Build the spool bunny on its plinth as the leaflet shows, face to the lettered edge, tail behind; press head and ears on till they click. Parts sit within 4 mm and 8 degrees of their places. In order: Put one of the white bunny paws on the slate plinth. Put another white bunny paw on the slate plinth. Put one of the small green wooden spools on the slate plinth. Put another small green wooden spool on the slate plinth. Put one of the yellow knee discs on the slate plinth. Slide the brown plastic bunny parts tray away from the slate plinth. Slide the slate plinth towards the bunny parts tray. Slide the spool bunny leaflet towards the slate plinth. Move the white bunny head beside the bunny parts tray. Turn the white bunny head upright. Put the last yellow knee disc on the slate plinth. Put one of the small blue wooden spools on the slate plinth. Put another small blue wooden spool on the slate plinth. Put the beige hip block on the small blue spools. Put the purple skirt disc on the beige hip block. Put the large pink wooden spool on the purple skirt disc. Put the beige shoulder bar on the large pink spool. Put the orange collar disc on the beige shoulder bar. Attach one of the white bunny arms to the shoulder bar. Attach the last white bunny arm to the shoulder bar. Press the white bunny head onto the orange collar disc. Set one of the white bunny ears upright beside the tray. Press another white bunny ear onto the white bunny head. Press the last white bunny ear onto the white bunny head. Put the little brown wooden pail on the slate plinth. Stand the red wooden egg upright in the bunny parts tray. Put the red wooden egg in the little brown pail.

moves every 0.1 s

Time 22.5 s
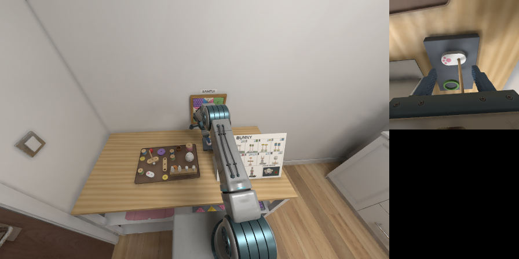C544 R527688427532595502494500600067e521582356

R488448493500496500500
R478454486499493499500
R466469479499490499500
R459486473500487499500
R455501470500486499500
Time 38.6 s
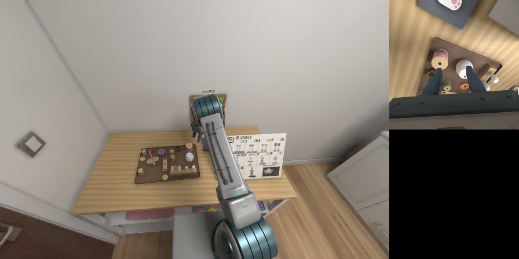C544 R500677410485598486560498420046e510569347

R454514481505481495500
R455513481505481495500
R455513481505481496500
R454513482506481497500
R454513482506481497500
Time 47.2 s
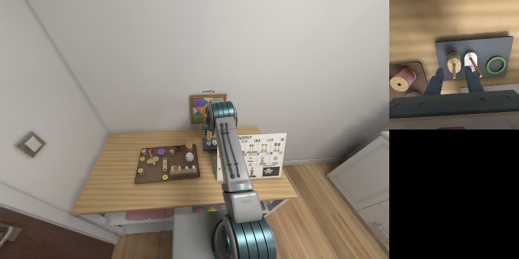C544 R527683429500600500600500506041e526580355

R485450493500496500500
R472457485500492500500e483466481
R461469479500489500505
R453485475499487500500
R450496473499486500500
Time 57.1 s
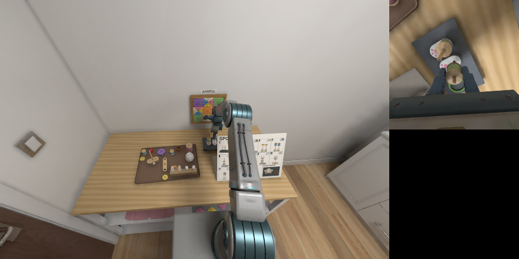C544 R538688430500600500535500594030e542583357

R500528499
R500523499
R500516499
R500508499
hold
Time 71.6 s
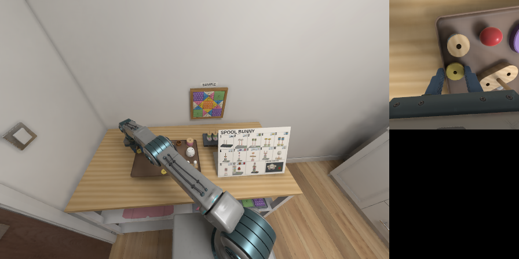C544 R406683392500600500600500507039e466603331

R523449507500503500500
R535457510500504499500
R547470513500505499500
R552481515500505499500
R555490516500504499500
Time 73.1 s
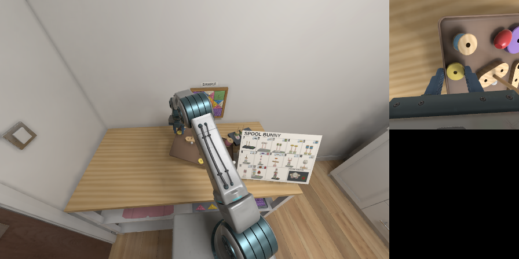C544 R477662414498600500599502487040e502563340

R562498518500504497500
R562499517500504498500
R562499517500503498500
R560499517500502498500
R559498518500502498500
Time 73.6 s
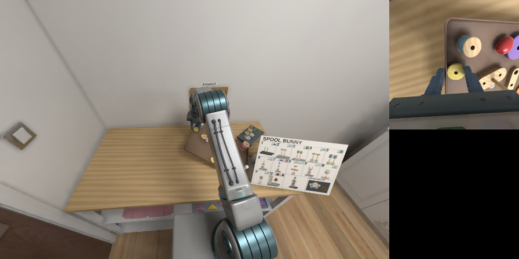C544 R504661422498600500598502479040e515563345

R555498517500502498500
R549498515500501499500
R537499510499500499500
R526499507
R515499505500499498500
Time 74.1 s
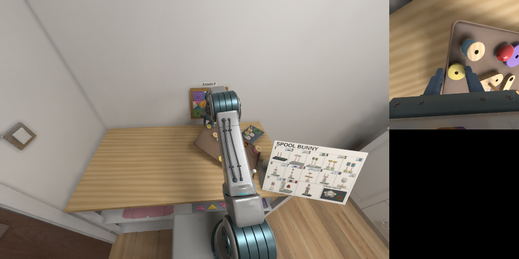C544 R525661428499600500597501474042e525566348

R509499503
hold
hold
R503499500
hold
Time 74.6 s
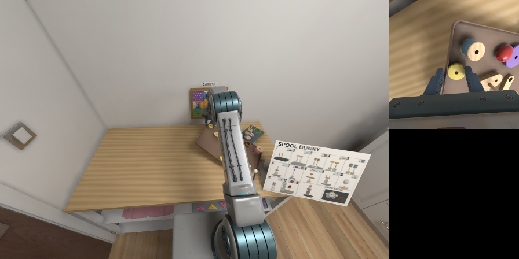C544 R527660429500600500596500473042e526566349

hold
hold
hold
hold
hold
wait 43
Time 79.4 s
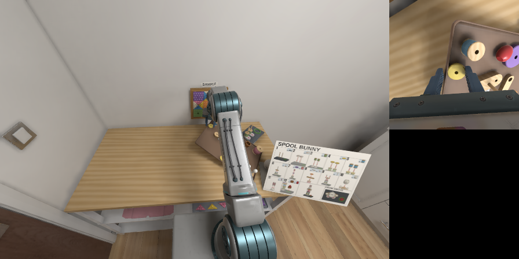C544 R527660429500600500596500473041e526566349

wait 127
R500500499
R497500498
R492501496
R488501495
R486501494
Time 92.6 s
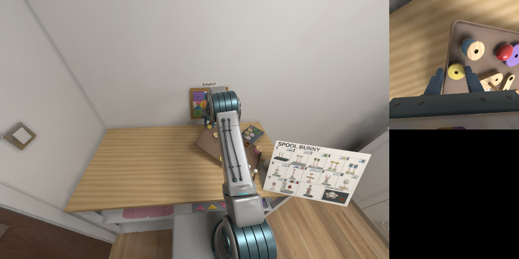C544 R525661427500600500596500474041e524566348

R485501494
R484503493
R483504492500497500500
R483508491499497500500
R484510491
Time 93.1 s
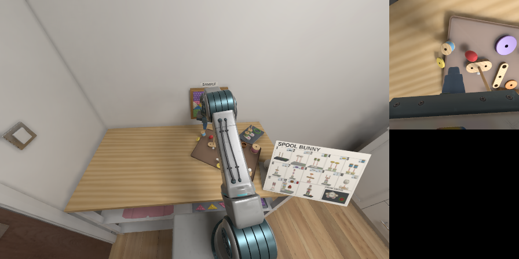C544 R517663424500600500597500476000e520564347

R484512490500498500500
R484513490500497500500
R483513490
R484514490500498500500
R483513489500498500500
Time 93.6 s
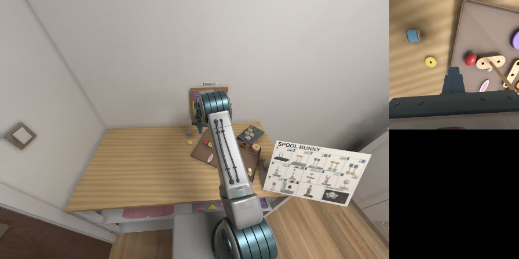C544 R509670419500600500598500479000e515564346

R483513489500497500500
R484513490
R484514490500498500500
R484513490500498500500
R483513490500498500500
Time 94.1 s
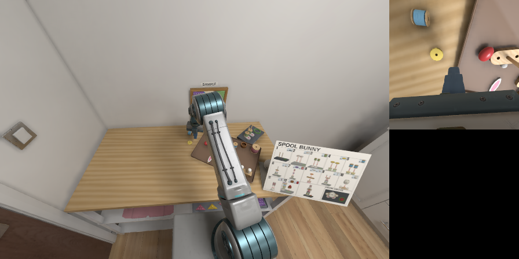C544 R500676414500600500599500483000e511566345

R483513490500498500500
R484513490500497500500
R484513490
R483513490500498500500
R483513490500498500500
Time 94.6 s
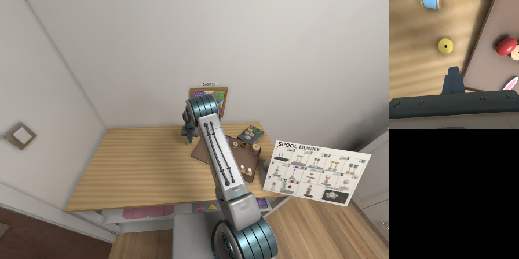C544 R492683409501600500599499487000e506568345

R484512490500498500500
R484510490500498500500
R484509490500498500500
R483508491500498500500
R484507491500498500500
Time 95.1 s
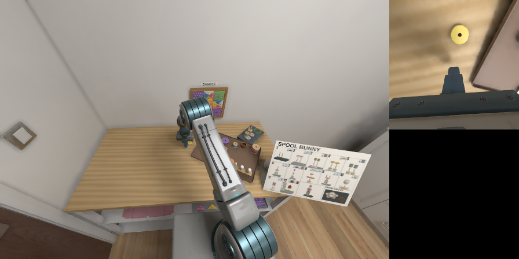C544 R484688404501600500600499491000e501570344

R485506492500498500500
R485506492500498500500
R486505492500498500500
R485504492
R486503492500498501500
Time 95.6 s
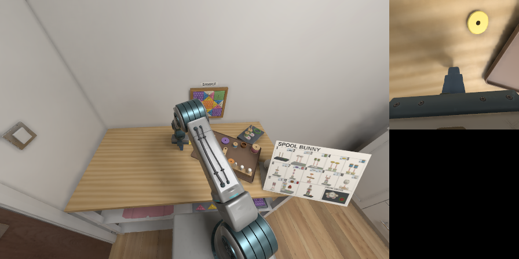C544 R476691400501600500600499494000e496571342

R488503493
R491503495500499500500
R493502497
R496501498
R499500499
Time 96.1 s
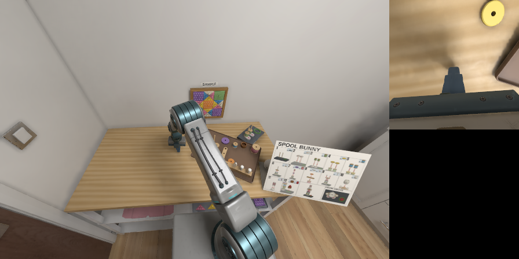C544 R472692398501600500600499496000e494571341

hold
hold
R500490501500500500540
R502481503500500500540
R509474511500500500540
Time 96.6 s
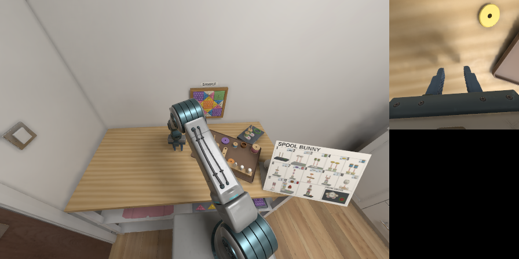C544 R471689398500600500600500495037e494569340

R518477519500500500513
R525486528
R529497532
R530505533
R528506531
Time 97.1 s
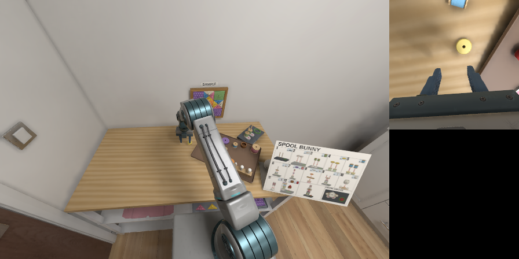C544 R483683411501600500600499495050e502571345

R521504523
R514503515
R507501509
R505501505
R502500502
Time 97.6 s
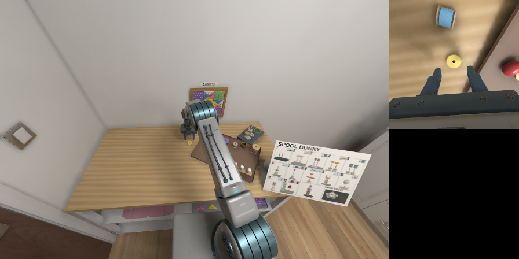C544 R490685419501600500600499496050e506576349

hold
hold
R500506502
R500514504
R500521503
R500523501
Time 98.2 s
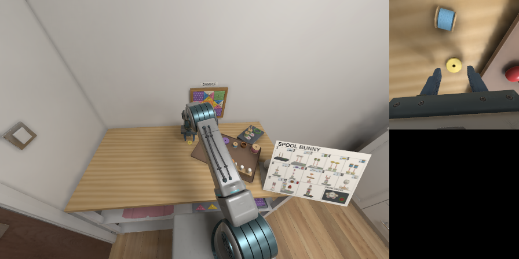C544 R490690420501600500600499496050e506580351

R500519500
R501515500
R501508500
hold
R500500500
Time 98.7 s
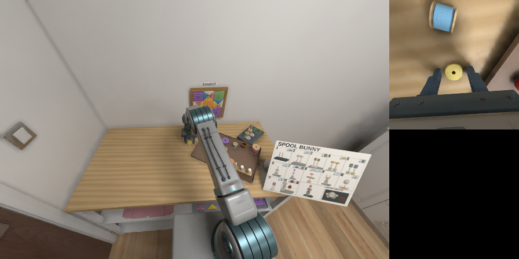C544 R490696420501600500600499496050e506584353

R500500500500500500460
R500500500500500500460
R500500500500500500466
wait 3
R500494500
R500486500
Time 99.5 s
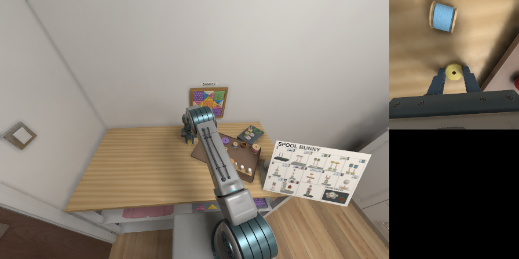C544 R490695420501600500600499495034e506584352

R503474501
R509466501
R524461504
R538464505
R551472507
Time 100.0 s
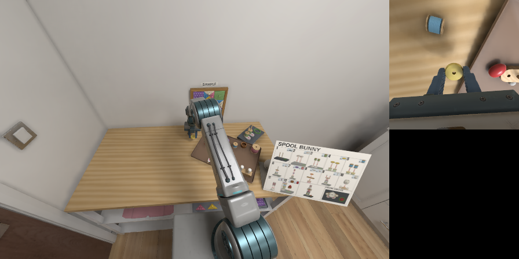C544 R499680421501600500600499496034e512573350

R556480508
R558484508
R558485508
R558485508e529495501
R559485508e529497501
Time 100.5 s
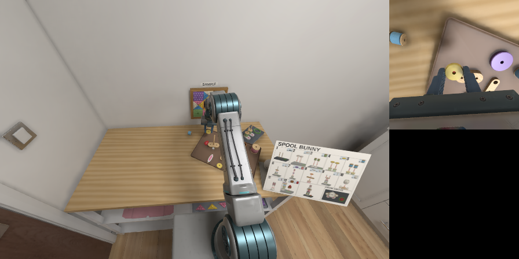C544 R527671425501600500600499496034e527568350

R558484508e529499501
R558484508e530502502
R558485508e531504502
R559485508e531506502
R559485508500500501500e531510503
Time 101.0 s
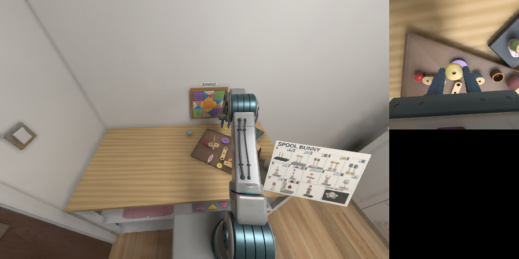C544 R557663429501600500600499496034e542569351

R558485508
R558486508
R558486508
R555487508
R550490507
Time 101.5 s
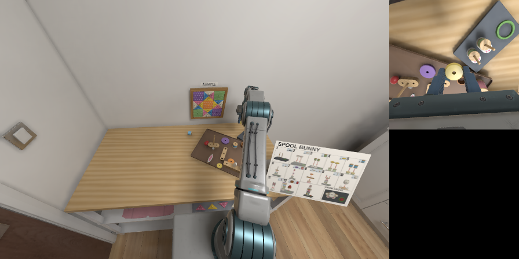C544 R586656433500600500600500496034e558579353

R535499505
R519509502
R506511501
R503507501
hold
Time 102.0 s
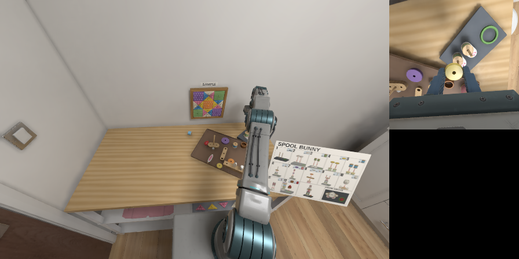C544 R596658435500600500600500496034e564588354

hold
hold
hold
hold
R503504493
R506509488
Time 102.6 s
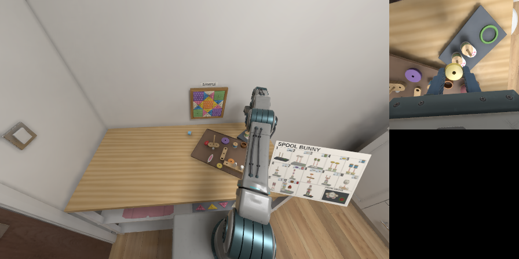C544 R597659433500600500600500496034e564587353

R507513488
R504516494
R501515498
R500512499
R500509500
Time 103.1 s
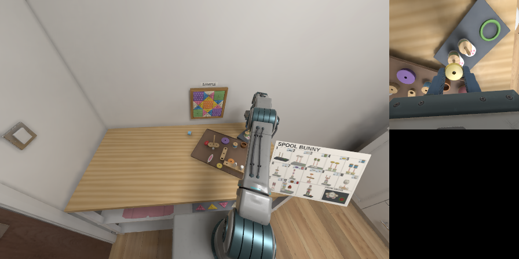C544 R598666431500600500600500496034e565585353

R500509500
R500513500
R500518499
R500524499
R500525500
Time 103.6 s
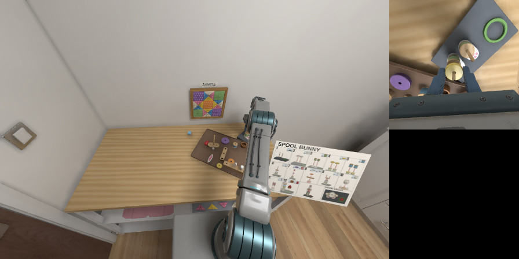C544 R598674431500600500600500496034e565589354

R500521500
R500514500
R500506500
hold
hold
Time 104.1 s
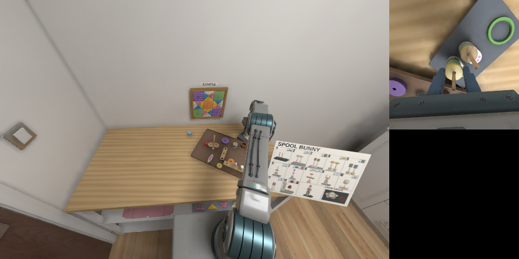C544 R598679431500600500600500496034e566592355

R500501500500500500511
hold
hold
hold
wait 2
R500494500
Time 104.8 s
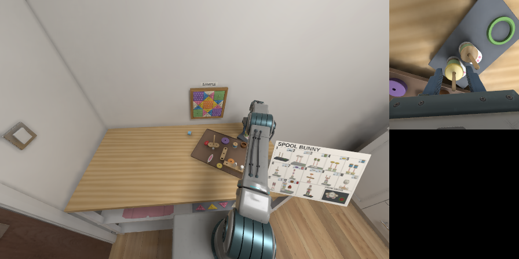C544 R598679431500600500600500496045e566593355

R500488500
R500480500
R500477500
R500472500
R498470500
